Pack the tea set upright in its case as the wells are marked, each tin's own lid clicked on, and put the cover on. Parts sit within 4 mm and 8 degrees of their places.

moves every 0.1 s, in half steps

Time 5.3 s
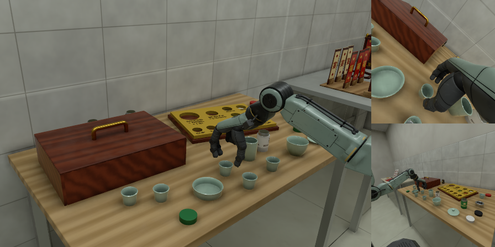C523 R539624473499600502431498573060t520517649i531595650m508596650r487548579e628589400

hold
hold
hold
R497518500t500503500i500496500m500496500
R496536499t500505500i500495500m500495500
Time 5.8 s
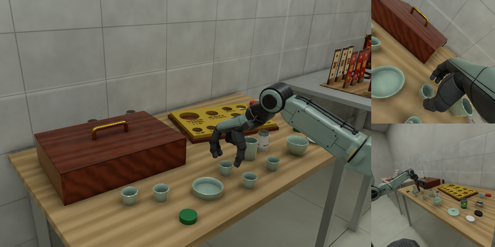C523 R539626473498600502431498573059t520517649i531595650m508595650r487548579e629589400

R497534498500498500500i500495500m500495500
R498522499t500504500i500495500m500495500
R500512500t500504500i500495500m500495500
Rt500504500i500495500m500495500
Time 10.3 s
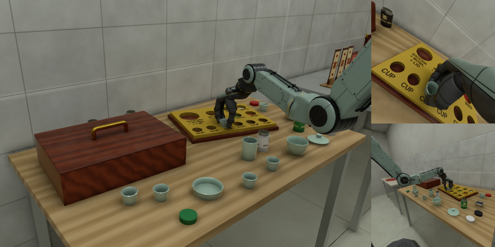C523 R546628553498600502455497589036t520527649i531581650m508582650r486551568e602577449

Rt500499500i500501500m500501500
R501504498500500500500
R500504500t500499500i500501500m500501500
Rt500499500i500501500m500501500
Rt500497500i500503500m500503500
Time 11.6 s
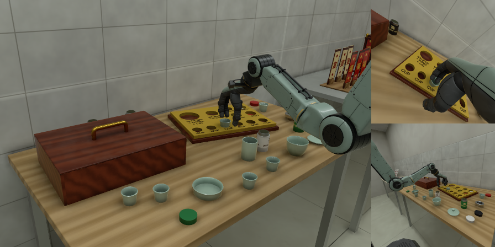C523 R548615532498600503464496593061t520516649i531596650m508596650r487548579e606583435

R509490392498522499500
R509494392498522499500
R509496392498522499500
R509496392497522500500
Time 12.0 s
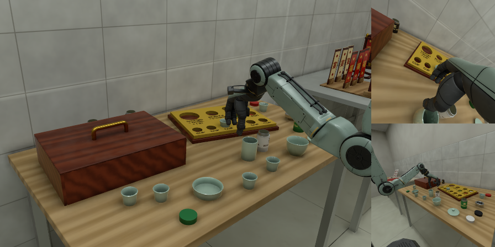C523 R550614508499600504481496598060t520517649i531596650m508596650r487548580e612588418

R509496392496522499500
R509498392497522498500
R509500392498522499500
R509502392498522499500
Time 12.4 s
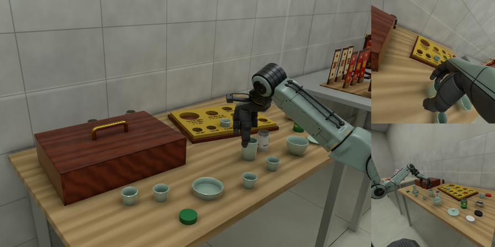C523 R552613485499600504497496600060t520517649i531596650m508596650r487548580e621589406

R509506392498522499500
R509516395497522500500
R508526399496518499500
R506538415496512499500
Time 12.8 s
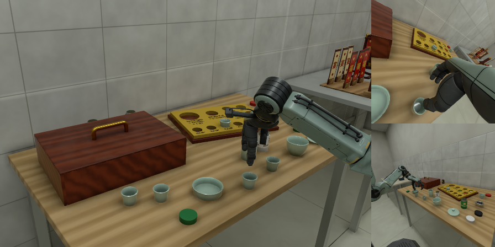C523 R554617462500600504512496599060t520517649i531596650m508596650r487548580e631589402

R506548438
R505542465498502499500
R502526488
R500512497
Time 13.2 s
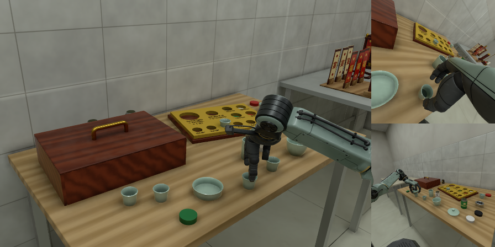C523 R555624456500600503514497599060t520517649i531596650m508596650r487548580e636588402

R498504499497500500500
hold
hold
R499518502t500502500i500498500m500498500
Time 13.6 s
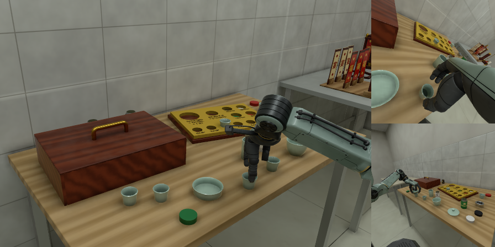C523 R555625456500600502514498599060t520517649i531596650m508596650r487548580e635588402

R497534500t500505500i500495500m500495500
R497534500i500495500m500495500
R498524499t500504500i500494500m500495500
R500512500t500504500i500494500m500495500
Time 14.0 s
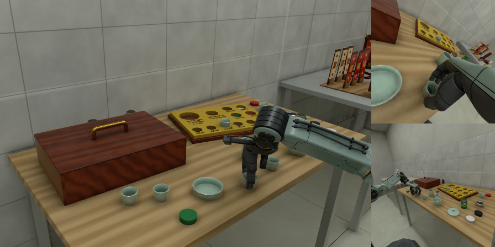C523 R554631456501600502514498599049t520521649i531589650m508590650r487548580e636588402

Ri500494500m500495500
Rt499504500i500494500m500495500
Rt499504500i500494500m500495500
Rt500504500i500494500m500495500
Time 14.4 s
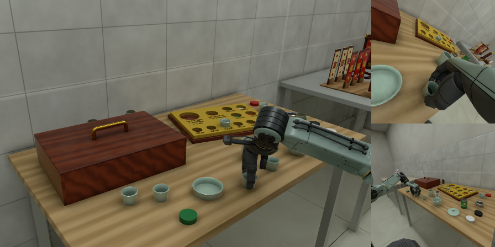C523 R554631456500600502514498599039t519525649i531583650m508584650r487548580e636588402

Rt500499500i500499500m500495500
Rt500502500i500498500m500499500
Rt501508499i499496499m500498499r500500499
Rt501513497i499494498m500497498r500500496
Rt501515497i499493498m500495498
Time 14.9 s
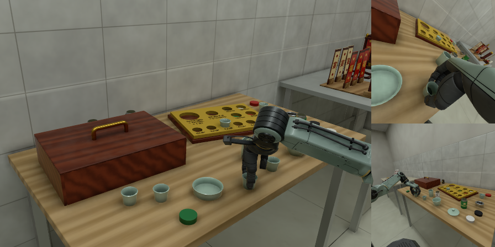C523 R554631456500600502514498599037t519526649i531581650m508582650r487548578e636588402

Rr500500496
R500496500i499491498m500493498r500500497
R500480500r500500497
R501460506i499492498r500500497
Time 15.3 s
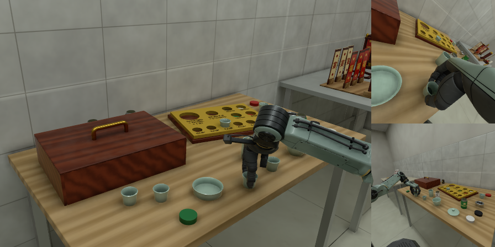C523 R554630456500600502514498599036t519526648i531581650m508582650r487548574e636588402

R502442527m500494498r500501497
R503430548
R505436571r500501497
R506450586
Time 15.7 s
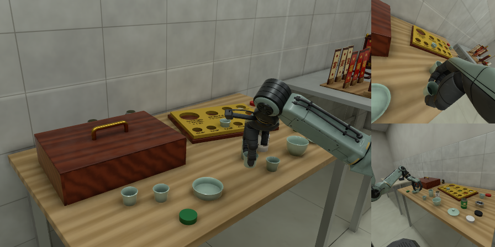C523 R555616466500600502514498599036t519526648i531581650m508582650r487549570e629589402

R507464595
R506474599r500502498
R506480599
R507486600
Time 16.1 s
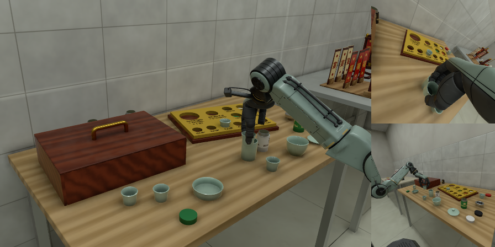C523 R556609487500600501514499599036t519526648i531581650m508582650r487551568e618589408

R506490602
R506492602
R506492602
R506492602
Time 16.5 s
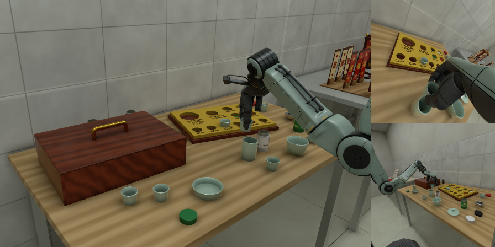C523 R558607510500600501514499599036t519526648i531581650m508582650r487551567e609587420

R506492602
R505494603
R506500602
R506506602
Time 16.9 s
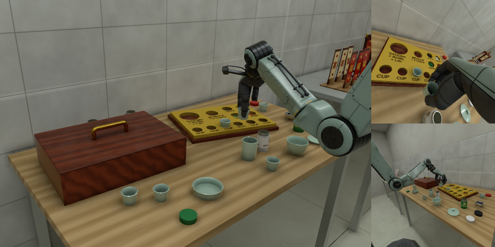C523 R560606532500600501514498599036t519526648i531581650m508582650r487551567e603583435

R504514601
R502524597
R504544585
R503562567
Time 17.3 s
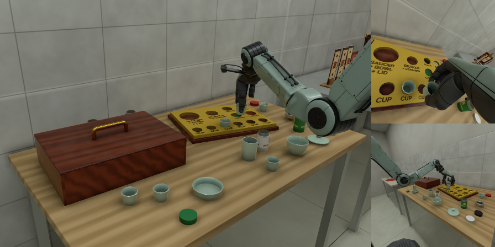C523 R561611554501600501514499599036t519526648i531581650m508582650r487551567e600577448

R500562538
R497548513
R497528500
hold
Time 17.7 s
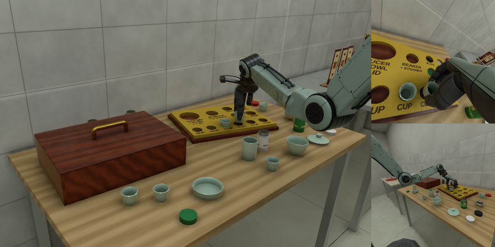C523 R561622559501600502514498599036t519526648i531581650m508582650r487551567e599576451

R498502499
hold
hold
hold
R497504500
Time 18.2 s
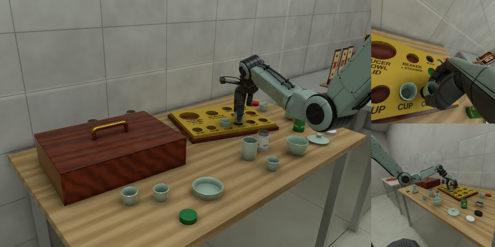C523 R561622559500600502514498599036t519526648i531581650m508582650r487551567e600576450

R496508502
R496518502501500498500
R497528500
R500524500
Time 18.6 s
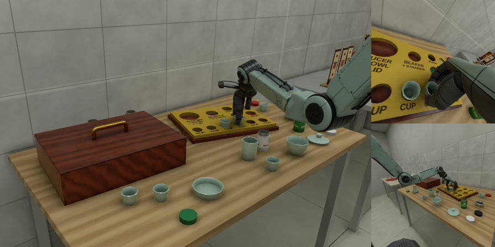C523 R561627559501600503514497599036t519526648i531580650m508582650r487551567e599576450

R501514498
R500506500
Rt503514498
hold
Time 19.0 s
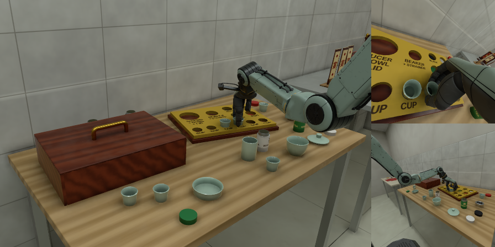C523 R561628559501600503514497599036t519526649i531580650m508582650r487551567e599576450

hold
R500502500t501507499i500496499m500497499
Rt499500500i500499500m500499500
Rt500499500i500501500m500501500
Rm500501500
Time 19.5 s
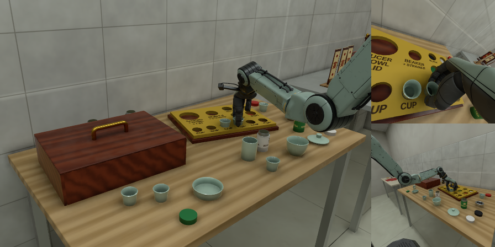C523 R561628559501600503514497599039t519525649i531582650m508583650r487551567e599576450

Rt500499500i500501500m500501500
Ri500501500m500501500
Rt500495500i500506500m500506500r500500501
R500498500t500491500i499511500m500510500r500498506
R501480498t500486500i500513500m500512500r500497508
R504458495t501487500i500512500m500511500r500497508
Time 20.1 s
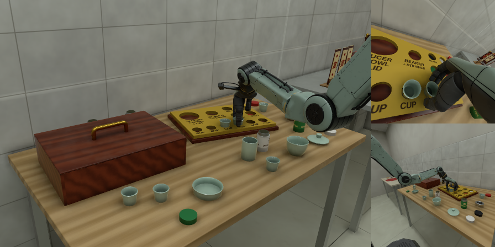C523 R561626559501600503514497599057t519517649i531592650m508593650r487549572e599576450

R514442476i500509500m500509500r500499506
R530438452t500498500r500500504
R542444434t500501500r500500503
R548452426
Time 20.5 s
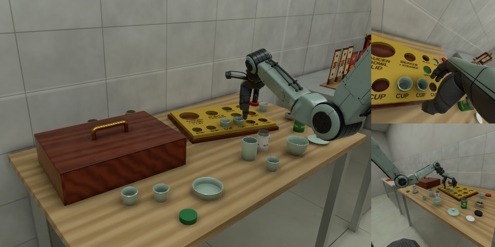C523 R566613550501600504514496599073t520510649i531601650m508602650r487548579e603580443

R552460421r500500501
R552464421
R552466419
R553468417
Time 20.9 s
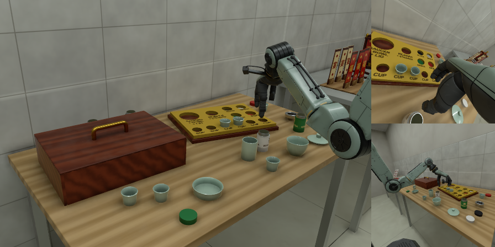C523 R578605533500600504514496599072t520510649i531601650m508602650r487548580e611586429

R553468417
R553468417
R553468420
R551470423
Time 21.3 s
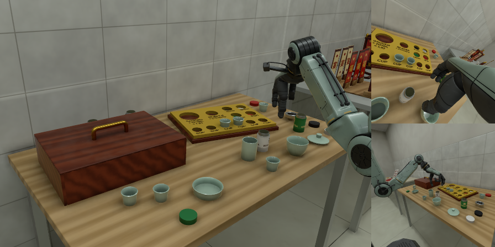C523 R589597514500600504514496599072t520510649i531601650m508602650r487548580e618588416

R539478439
R528484458
R515492478
hold
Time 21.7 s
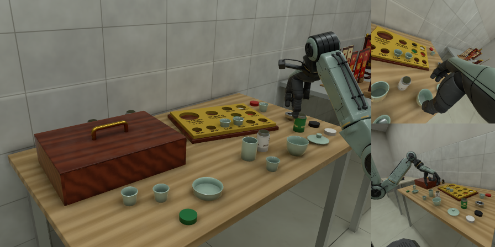C523 R596593504501600504514496599072t520510649i531601650m508602650r487548580e621589408

hold
hold
R492512488t500502500i500499500m500498500
R483526474500504500500t500505500i500495500m500495500
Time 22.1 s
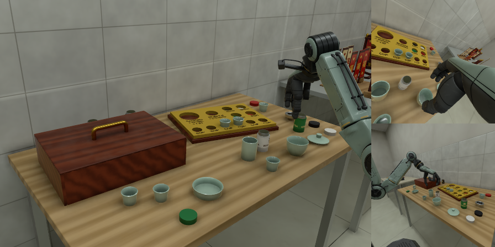C523 R595594504501600503514497599072t520511649i531601650m508601650r487548580e621589407

R471538459500514500500
R463548450499522502500t500504500i500496500m500496500
R461552446499526502500t500503500i500499500
R461554446500530500500t499500500i500499500
